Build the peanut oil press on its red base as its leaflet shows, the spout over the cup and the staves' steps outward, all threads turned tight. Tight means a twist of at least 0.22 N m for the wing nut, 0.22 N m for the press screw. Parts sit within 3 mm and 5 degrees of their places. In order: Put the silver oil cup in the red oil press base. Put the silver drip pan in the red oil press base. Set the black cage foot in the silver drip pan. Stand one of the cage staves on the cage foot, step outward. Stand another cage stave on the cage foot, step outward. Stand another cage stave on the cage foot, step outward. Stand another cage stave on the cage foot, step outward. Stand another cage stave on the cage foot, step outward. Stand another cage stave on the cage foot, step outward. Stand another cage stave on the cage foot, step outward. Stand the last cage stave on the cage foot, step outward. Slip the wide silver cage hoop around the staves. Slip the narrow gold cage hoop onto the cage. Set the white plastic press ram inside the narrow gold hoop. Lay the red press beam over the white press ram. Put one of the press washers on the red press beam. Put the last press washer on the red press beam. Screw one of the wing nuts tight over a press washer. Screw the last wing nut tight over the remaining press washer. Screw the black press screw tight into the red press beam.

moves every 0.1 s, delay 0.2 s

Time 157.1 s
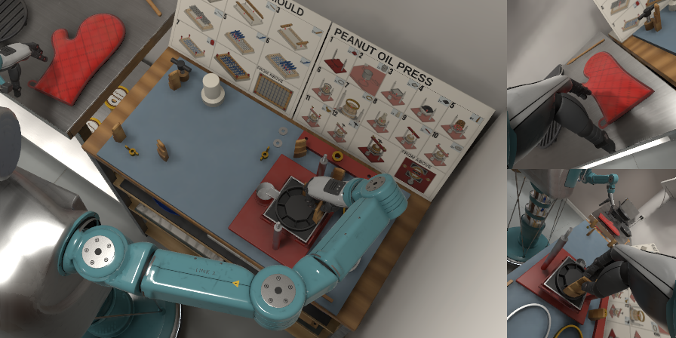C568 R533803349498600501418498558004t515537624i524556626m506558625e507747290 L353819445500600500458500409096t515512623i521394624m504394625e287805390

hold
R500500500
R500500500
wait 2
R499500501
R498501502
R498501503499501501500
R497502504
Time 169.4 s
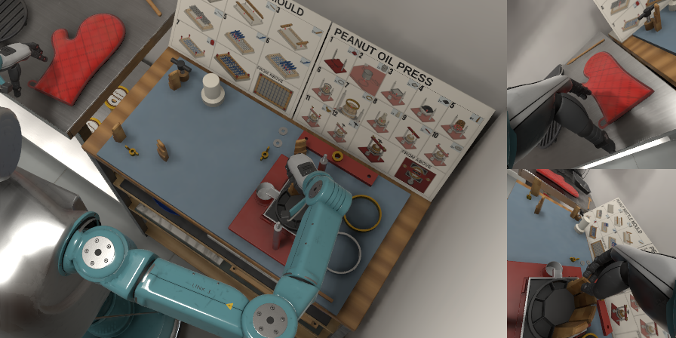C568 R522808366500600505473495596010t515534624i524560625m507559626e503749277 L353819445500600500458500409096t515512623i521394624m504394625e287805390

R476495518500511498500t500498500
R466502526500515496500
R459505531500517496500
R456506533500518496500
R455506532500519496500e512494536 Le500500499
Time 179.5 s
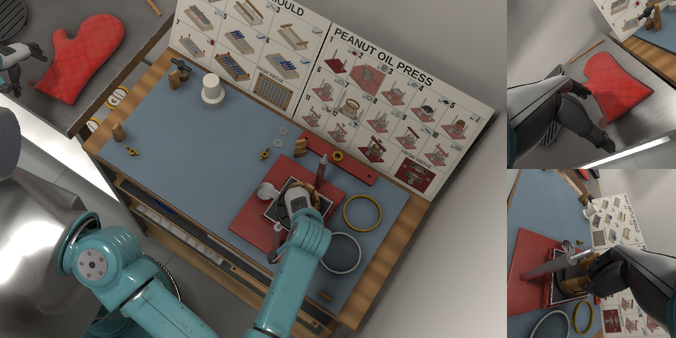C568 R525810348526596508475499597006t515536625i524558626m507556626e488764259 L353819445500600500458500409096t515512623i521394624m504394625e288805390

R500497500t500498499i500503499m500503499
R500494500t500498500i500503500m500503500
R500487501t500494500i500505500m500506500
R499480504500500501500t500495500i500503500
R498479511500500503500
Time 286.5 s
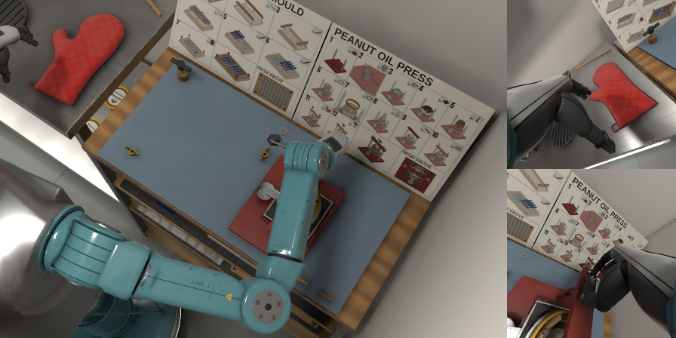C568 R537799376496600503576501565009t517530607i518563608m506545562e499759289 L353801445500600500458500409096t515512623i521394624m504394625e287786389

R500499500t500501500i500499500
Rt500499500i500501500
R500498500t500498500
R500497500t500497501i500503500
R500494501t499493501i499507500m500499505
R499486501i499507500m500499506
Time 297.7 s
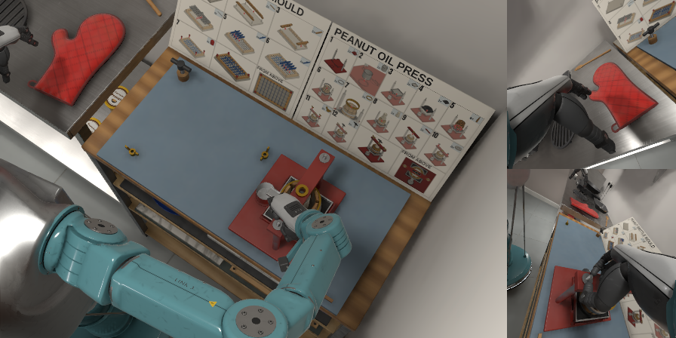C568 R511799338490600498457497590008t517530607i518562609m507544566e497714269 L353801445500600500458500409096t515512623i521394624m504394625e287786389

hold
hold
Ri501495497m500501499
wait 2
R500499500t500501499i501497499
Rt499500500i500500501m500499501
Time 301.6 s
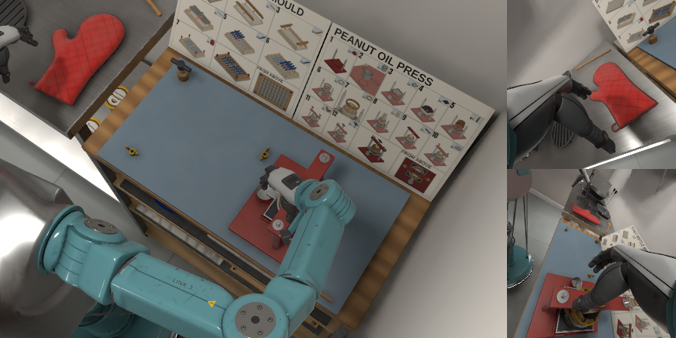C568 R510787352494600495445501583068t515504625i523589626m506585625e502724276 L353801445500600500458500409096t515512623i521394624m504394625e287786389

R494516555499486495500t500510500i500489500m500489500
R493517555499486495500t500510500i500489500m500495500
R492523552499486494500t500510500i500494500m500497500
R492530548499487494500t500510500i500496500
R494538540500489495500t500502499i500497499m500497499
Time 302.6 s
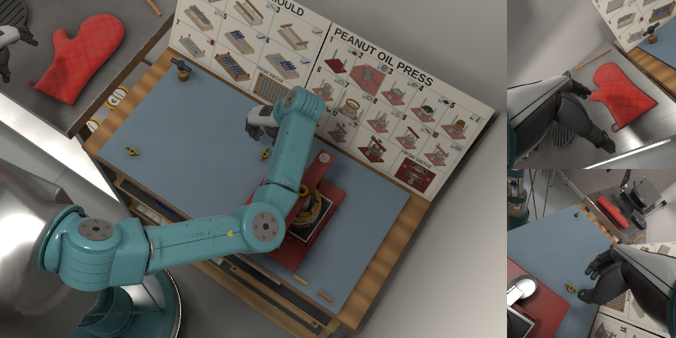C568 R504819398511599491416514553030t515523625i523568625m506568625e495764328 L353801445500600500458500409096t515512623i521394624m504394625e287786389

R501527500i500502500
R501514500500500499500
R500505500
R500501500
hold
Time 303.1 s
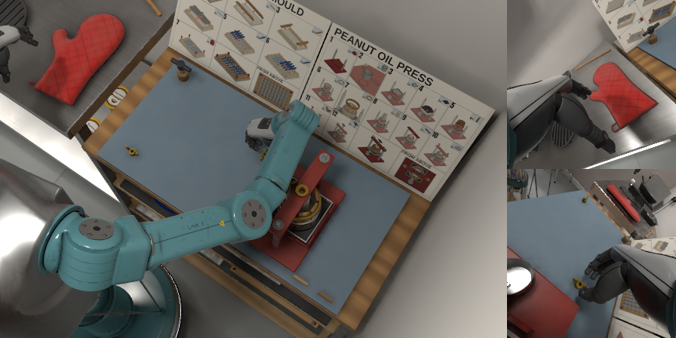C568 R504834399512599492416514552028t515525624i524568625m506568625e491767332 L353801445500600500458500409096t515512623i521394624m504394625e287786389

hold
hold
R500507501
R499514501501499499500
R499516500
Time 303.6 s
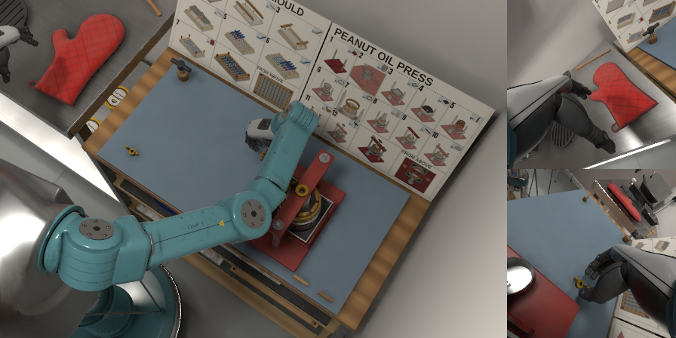C568 R504837399512599492416514552028t515525624i524568625m506568625e490768332 L353801445500600500458500409096t515512623i521394624m504394625e287786389

R500514499
R500510500
R500506501
hold
hold
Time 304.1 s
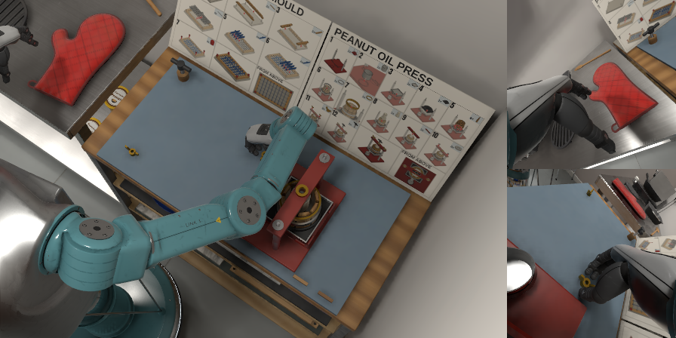C568 R504842399513599493415515551028t515525624i524568625m506568625e488770335 L353801445500600500458500409096t515512623i521394624m504394625e287786389

hold
Rt500505500i500496500m500495500
hold
Rt500505500i500496500m500495500
Rt500505500i500496500m500495500
Rt500504500i500496500m500495500
Rt500505500i500495500m500495500
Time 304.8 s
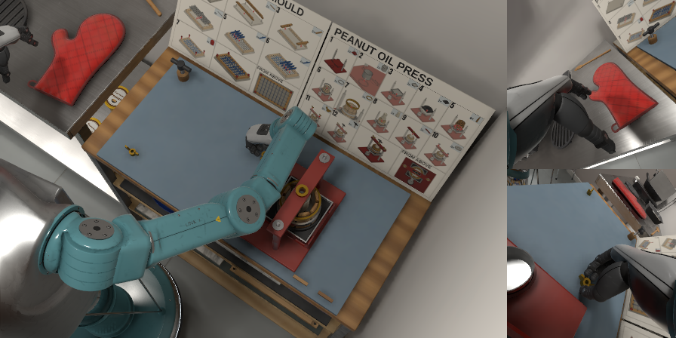C568 R504842399513599493415515551018t515530624i524564625m506563625e488770335 L353801445500600500458500409096t515512623i521394624m504394625e287786389

Rt500500499i500495500m500495500
Rt500502499i500499499m500499499
Rt501508498i499498499m500498498
Rt501514496i499497498m500497497
Rt501514496i499495499m500495498
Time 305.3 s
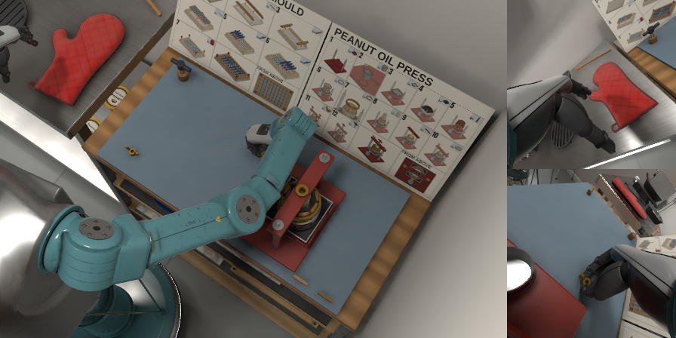C568 R504842399513599493415515551012t515532624i524560625m506559625e488770335 L353801445500600500458500409096t515512623i521394624m504394625e287786389

R500500500i499494498
hold
Ri499493498m500494498
hold
R500498500
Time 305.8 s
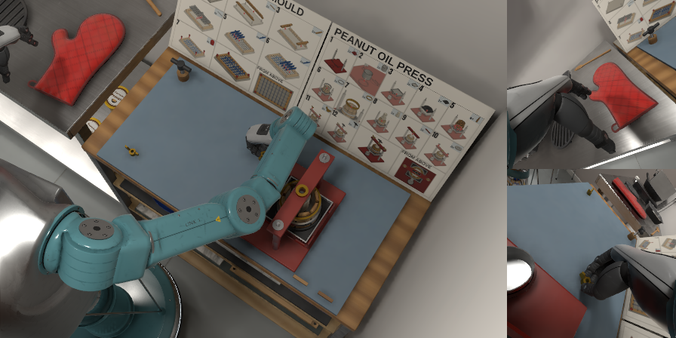C568 R504842399513599493415515551010t515535624i524561625m506559625e488770335 L353801445500600500458500409096t515512623i521394624m504394625e287786389

R500495499
R500487499
R500477500e511491490
R501466497500502500500
R502455491500505500500
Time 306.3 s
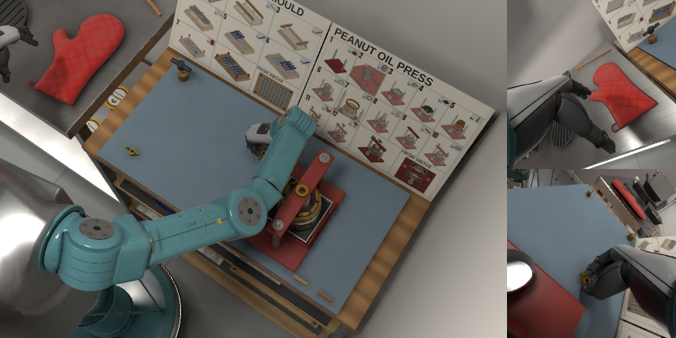C568 R504838399513599493415515551010t515535624i524561625m507558625e491768332 L353801445500600500458500409096t515512623i521394624m504394625e287786389

R502452481500510501500
R503454471500515501500
R504461461500519501500
R505467455500523501500
R505470452500525501500
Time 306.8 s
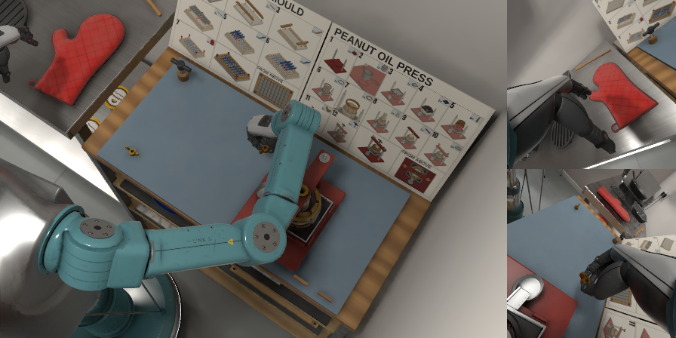C568 R505815390512599491426515565010t515535624i524561625m507558625e501760310 L353801445500600500458500409096t515512623i521394624m504394625e287786389

R505471452500525501500
R505471452500524501500
R505471452500524501500
R505470453499525501500e485408462
R505470452499525501500
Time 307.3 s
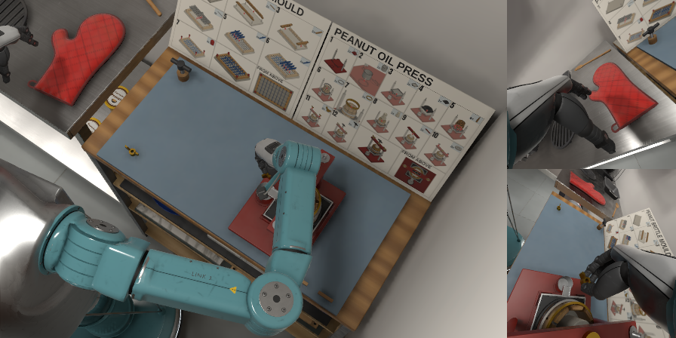C568 R508798362506599487465515593010t515535624i524561625m507558625e503729279 L353801445500600500458500409096t515512623i521394624m504394625e287786389

R506472454500524500500
R506476458500521500500
R505486468500516500500
R503500480500510501500
R502509491
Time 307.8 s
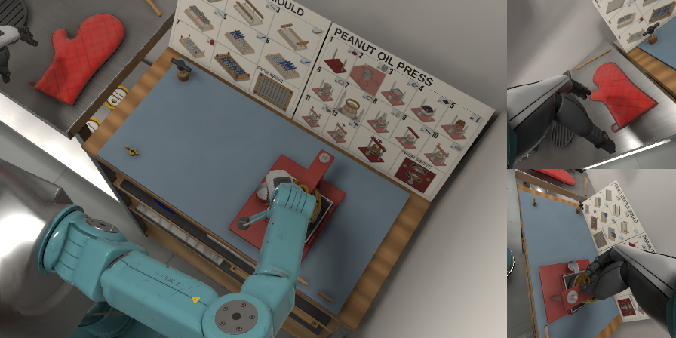C568 R510785341501599486502514599010t515535624i524561625m507558625e488697266 L353801445500600500458500409096t515512623i521394624m504394625e287786389

R501509497499501500500
R500506499
hold
hold
hold
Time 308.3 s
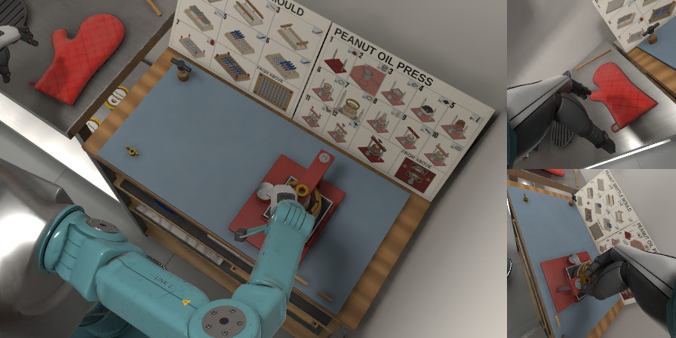C568 R510788337499599485508515599010t515535624i524561625m507558625e488697266 L353801445500600500458500409096t515512623i521394624m504394625e287786389

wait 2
R500501500
R501502500501500500500
R501502500
R501502500
R500502500t502511497
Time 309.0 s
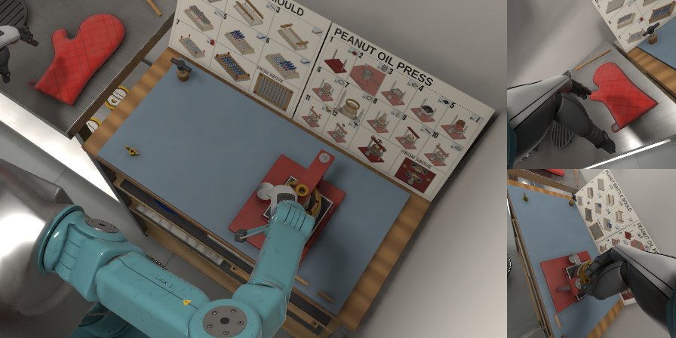C568 R511789337499599486508514599010t515535624i524561625m507558625e488697266 L353801445500600500458500409096t515512623i521394624m504394625e287786389

R500503500
R500504500
R500505500
R500505500
R500505500
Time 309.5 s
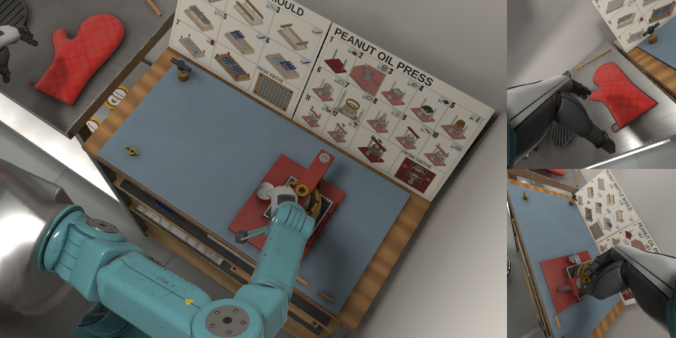C568 R511791337499599486508514599010t516535624i524561625m507558625e489698266 L353801445500600500458500409096t515512623i521394624m504394625e287786389

R500504500
hold
hold
R499501500501500500500t500509497i499495498m499497498
R499501501502500500500t500503499i500498499m500499499
R498501502503500500500t500499500i500501500m500501500
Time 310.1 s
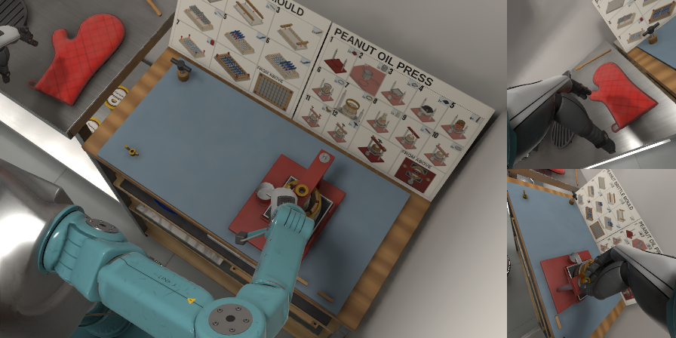C568 R511792337499599486508514599010t516534624i524560625m507558625e490698266 L353801445500600500458500409096t515512623i521394624m504394625e287786389

R497500503503500500500i500502500m501502500
R496500504504500500500t501499500i500503501m500503501
R496499505506500500500t501499499i500503500m500503500
R496499506507500500500t501497499i500506500m500507500
R495499507507500499500t500492499i500510500m500512500
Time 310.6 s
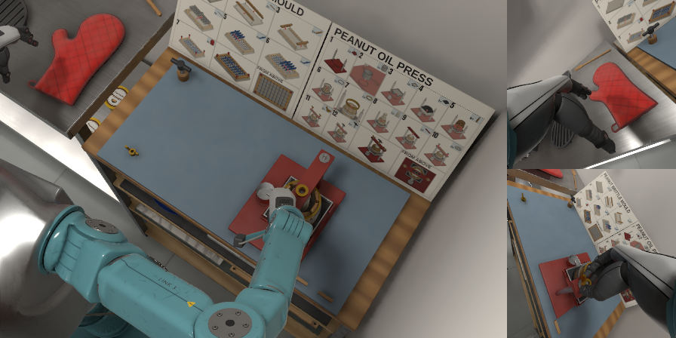C568 R509792339499600493508507599019t516528625i524563626m507560625e489700264 L353801445500600500458500409096t515512623i521394624m504394625e287786389

R493500509t500487499i500514500m500515500
R492500511502499500500t500488499i500510500
R493500515500496500500t500494500m500506500
R497500518500493500500t499500500
R506501517500492500500
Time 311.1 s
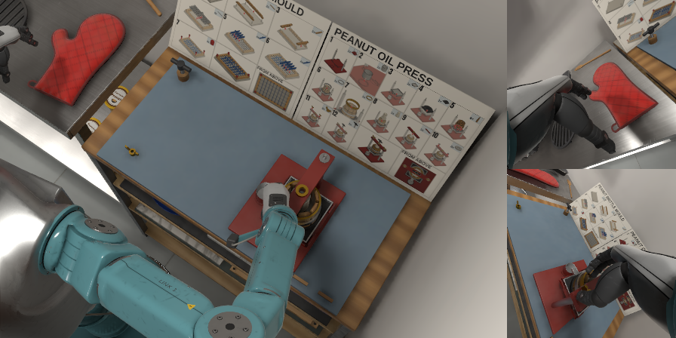C568 R506792343500600500507500600047t516514624i524577625m507576625e490700266 L353801445500600500458500409096t515512623i521394624m504394625e287786389

R514500515501491500500t500506500
R518500507500491500500
R520500498500491500500t496507500
R516501488500491500500t495505500
R511501481500490500500t494503500
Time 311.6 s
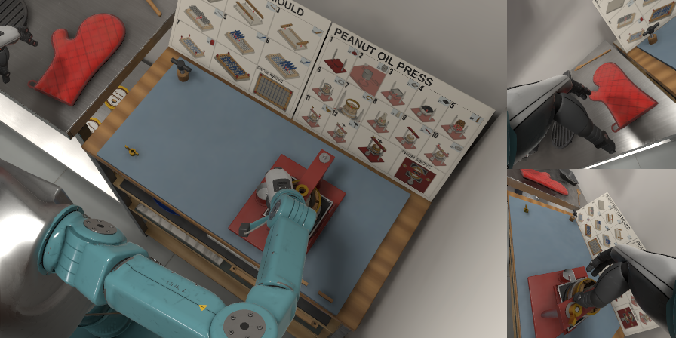C568 R510792349500600500492500600047t519516624i524577625m507577625e495711266 L353801445500600500458500409096t515512623i521394624m504394625e287786389

R501501477500490500500t495499500
R491501478500491500500t497496500
R482501484500491500500t499495500
R478500492500491500500t500494501
R477500502500491500500t502495501
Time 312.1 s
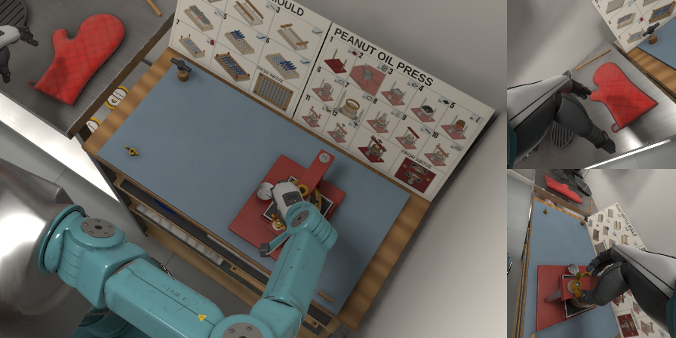C568 R511792340500600500475500597041t512521624i524577625m507577625e491711261 L353801445500600500458500409096t515512623i521394624m504394625e287786389

R479500510500491500500t504496501
R486500517500491501500t505499500
R495500520500491501500t505502500
R505501520500491500500t504505500
R512500516500491500500
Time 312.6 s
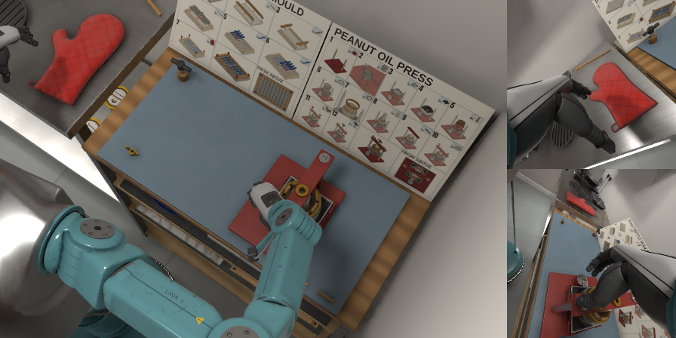C568 R502792344500600500459500591052t514510625i524577625m507577625e494714264 L353801445500600500458500409096t515512623i521394624m504394625e287786389

R518500508501491500500t498508499
R521500499501491499500t496506499
R519500489500491499500t494504499
R514501481500491499500t493499500
R504501477500491500500t494496500
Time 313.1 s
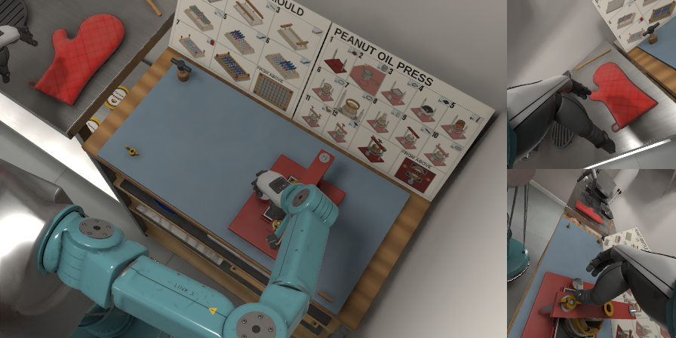C568 R508792348500600500444500583041t520521624i524577625m507577625e498720269 L353801445500600500458500409096t515512623i521394624m504394625e287786389

R494501477500491500500t497495500
R485500482500491500500t499494500
R480500489500491500500t502495501
R478500499500491500500t504496501
R479500508500491500500t505499501
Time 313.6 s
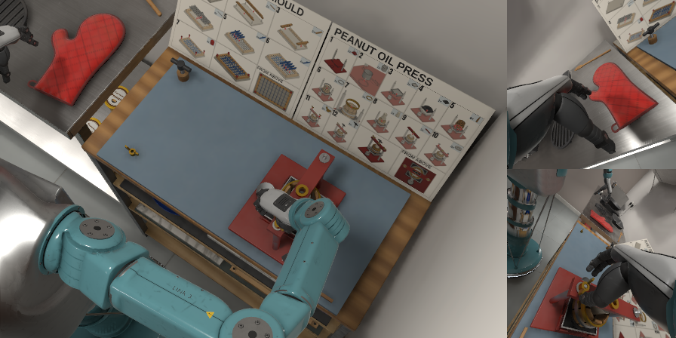C568 R506793338500600500431500573045t510517623i524577625m507577625e495716265 L353801445500600500458500409096t515512623i521394624m504394625e287786389

R486500515499491501500t505502500
R494501519499491501500t504504500
R504501519500492500500t503506500
R512500516501492500500t500507500
R518499509501491500500t497506500
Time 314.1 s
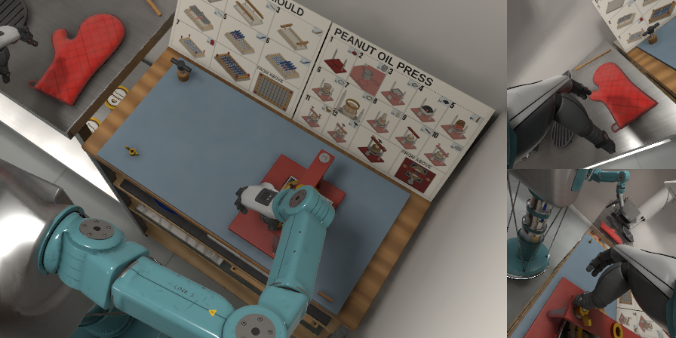C568 R499793343500600499420500560051t519512625i524577625m507577625e499721270 L353801445500600500458500409096t515512623i521394624m504394625e287786389

R522500501501490499500t494503500
R521501491500491499500t492499500
R516501483500491500500t492495500
R505501477500491500500t495493500
R496501476500491500500t498493500
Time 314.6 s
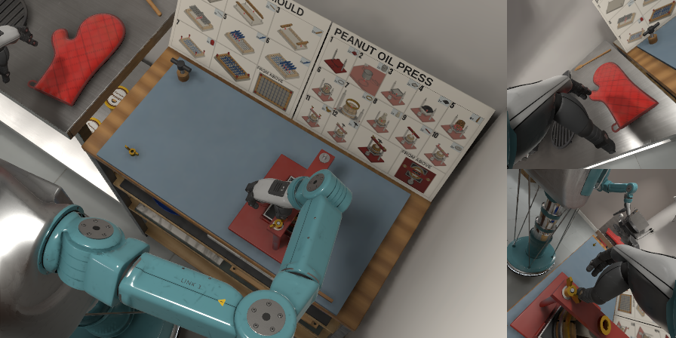C568 R507793343500600500411500547040t515522624i524577625m507577625e501726274 L353801445500600500458500409096t515512623i521394624m504394625e287786389

R487500481500491500500t501494500
R481500488500491500500t503496500
R479500497500491500500t505499500
R480500505500491500500t506502501
R485500514500491500500t505504501
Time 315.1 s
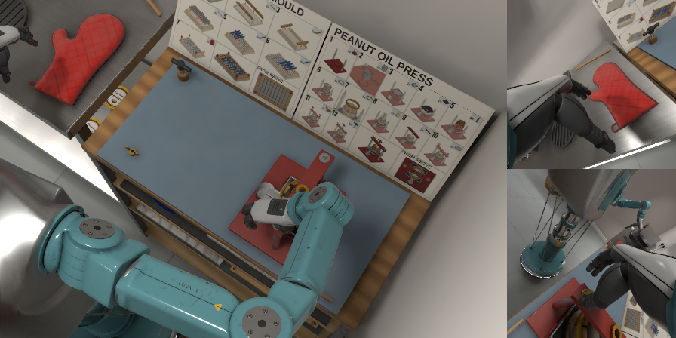C568 R503793334500600500405500531050t510512624i524577625m507577625e499721270 L353801445500600500458500409096t515512623i521394624m504394625e287786389

R492500519500491500500t503506500
R502500520500491500500t501508500
R512500517500491500500t497507500
R519500510500491500500t495504500
R522501502500491500500t493500500
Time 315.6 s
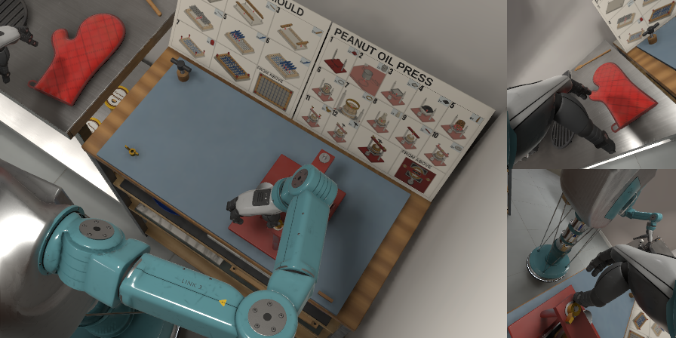C568 R499793341500600500401500515045t521517625i524577625m507577625e503729278 L353801445500600500458500409096t515512623i521394624m504394625e287786389

R521501492500491500500t493496500
R517501484500491500500t495494500
R508501478500491500500t498494500
R498500476500491500500t500494500
R489500480500491500500t502495500
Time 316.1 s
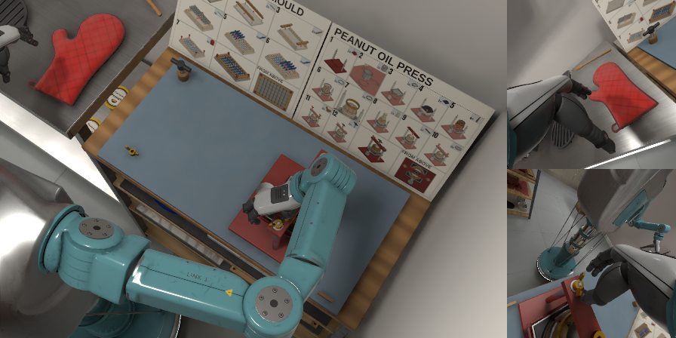C568 R508793337499600500400499496043t511519624i524577625m507577625e503731280 L353801445500600500458500409096t515512623i521394624m504394625e287786389

R483500486500491500500t504497500
R480500495500491500500t506500500
R480500503500492500500t506503500
R484500513500495500500t504506500
R491500520t501508500
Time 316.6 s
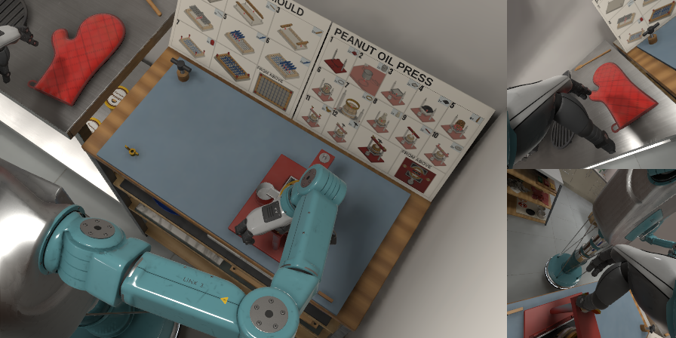C568 R500793331500600500402500480053t516510624i524577625m507577625e502727276 L353801445500600500458500409096t515512623i521394624m504394625e287786389

R499500519t496509500
R504501514t494506500
R502501504t492503500
R498500496t491500500
R498500495t490499500
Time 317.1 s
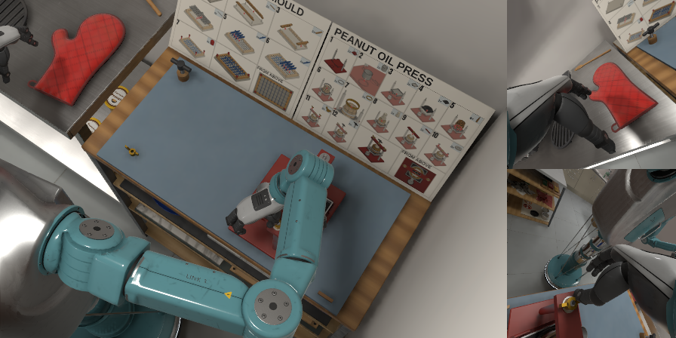C568 R499793337500600500402500479042t521520624i524577625m507577625e504731280 L353801445500600500458500409096t515512623i521394624m504394625e287786389

Rt495498500
Rt500497500
R500500500t502497500
R500499500t503502500i500497500m500498500
R501492500t502509500i500492500m500492500
R501485500t501511500i500488500m500489500
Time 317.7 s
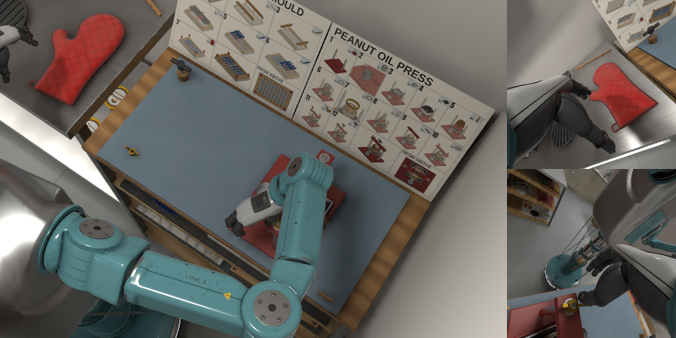C568 R498793336500600500402500479044t514518624i524577625m507577625e503730279 L353801445500600500458500409096t515512623i521394624m504394625e287786389

R504485500500499500500t500502500i500499500m500499500
R509491500t500505499i500497499m500498499
R517496500499498500500t500502500i500497500m500496500
R522499500t500503500i500496500m500497500
R523500501500498500500t501506498i499496499m500496499
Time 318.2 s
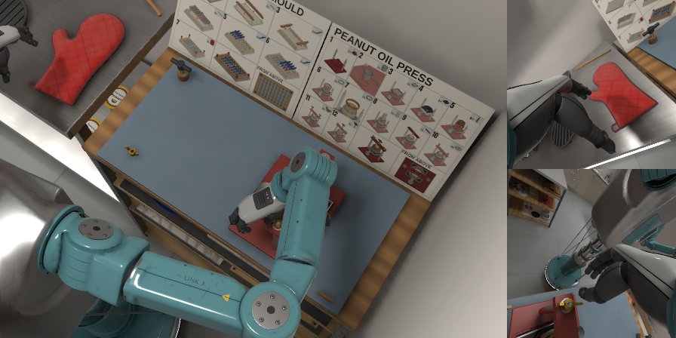C568 R501788336500600500403500478027t515527624i524569625m507570625e503730280 L353801445500600500458500409096t515512623i521394624m504394625e287786389

R521502500500498500500t500501500i500498500m500498500
R514507500t500502500
R506511500500499500500t499497501i500501501m500500501
R502511500t500501500i500499500m500499500
R500508500t500498500i501500500m500500501
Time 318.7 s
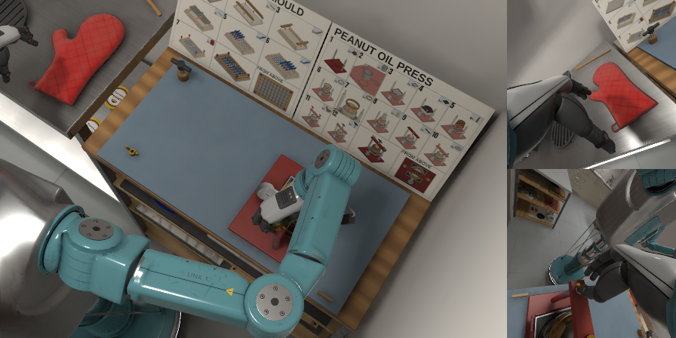C568 R510789336499600500403499475019t516531624i524565625m507565625e504734284 L353801445500600500458500409096t515512623i521394624m504394625e287786389

Ri501500500
R500501500t500499501i500501500
Ri499500500
R500500500m500500499
R499500500500502500500
R499500500500515499500
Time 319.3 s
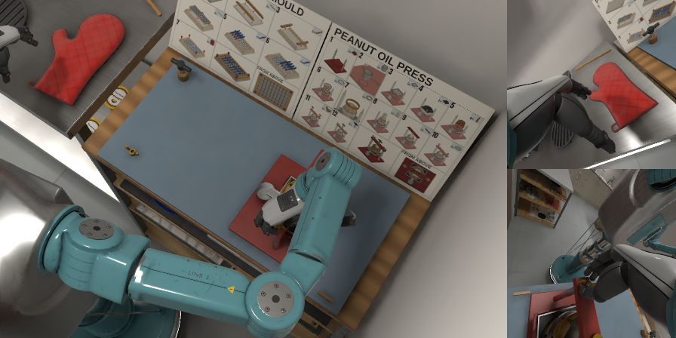C568 R511792336499600500403499474021t515529625i524565625m507565626e504734284 L353801445500600500458500409096t515512623i521394624m504394625e287786389

R498499500500528499500
R498499499500534500500
R498499500500535500500
R498500500500536500500
R498500500501535500500
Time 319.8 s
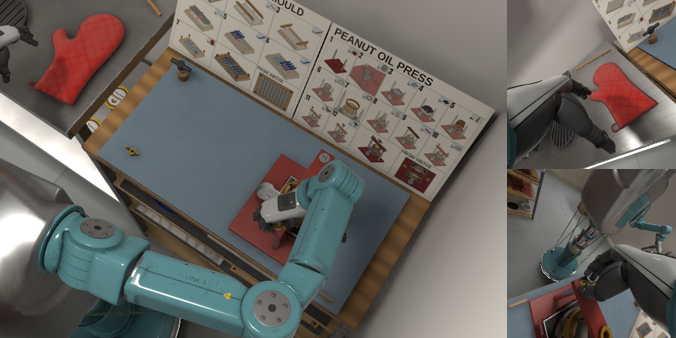C568 R510792336500600499401500514021t514529625i523565625m507565625e502727276 L353801445500600500458500409096t515512623i521394624m504394625e287786389

R499500500501530500500t502501499
R499500501501524500500m499499500
R499500501500521500500t504502499m499498500
R499500501500520500500
R500500501501520500500t505503499
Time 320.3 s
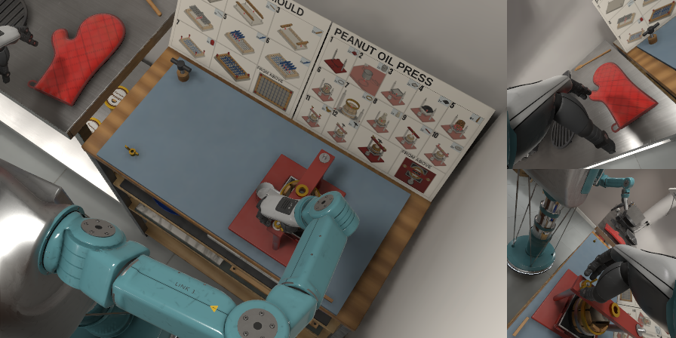C568 R509792336501600499424501565023t512527624i523565625m507566625e497716268 L353801445500600500458500409096t515512623i521394624m504394625e287786389

R500500501501520500500
R500500501500520500500t505503500
R500500501500519500500t504506499i500498499m500497499
R500500500500515500500t504510498i500496499m500495498
R500500500500510500500t504511498i500496499
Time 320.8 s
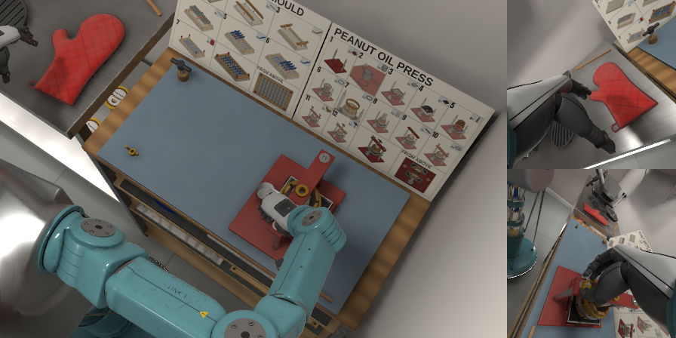C568 R509792337500600500452501588024t512526624i523564625m507566625e492710263 L353801445500600500458500409096t515512623i521394624m504394625e287786389

R500500500500508500500
R500500501500508500500
R500500501500507500500t506508499
R500500501500507500500t506507499i500501500m498495499
R501500501500508500500t506506499m498496499
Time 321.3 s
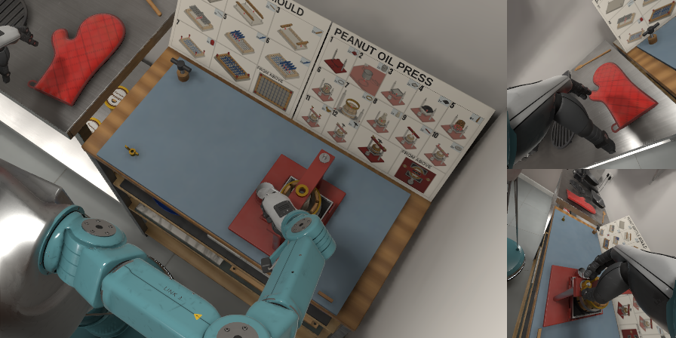C568 R509792337500600500464500593021t510528624i523560624m508566625e491707262 L353801445500600500458500409096t515512623i521394624m504394625e287786389

R501500501500508500500t506505499i500502500
R501500501500507500500i500502501m499497499
R501500501500507500500t506505500
R501500501500508499500t507507499m499496499
R501500500500508499500i500499500
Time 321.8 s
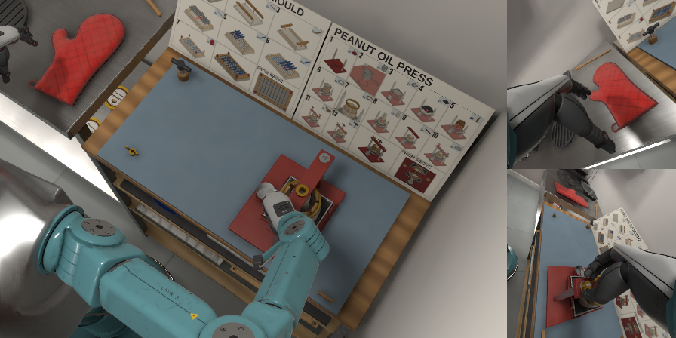C568 R509792337500600500476500597023t509526624i523563625m507566625e490705262 L353801445500600500458500409096t515512623i521394624m504394625e287786389

R501500500500508500500
R501500501500508500500t507505500
R501500501500507500500i500501500m499497499
R501500501500507500500
R502500500500508500500t508505500
